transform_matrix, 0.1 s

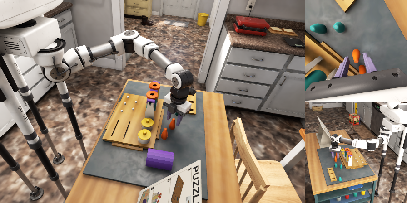R 784 -24 63, 0 0 -100, 87 -50 0, 42. Base. Camera 748 -619 672, -9 75 -66, 98 17 7
matrix: 0.500 0.866 -0.004 0.784 0.866 -0.500 -0.002 -0.024 -0.003 -0.003 -1.000 0.063; gripper: 0.042
base: 0.000 0.000 0.000

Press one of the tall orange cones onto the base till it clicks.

matrix: 0.499 0.866 -0.003 0.784 0.866 -0.499 -0.002 -0.024 -0.003 -0.002 -1.000 0.042
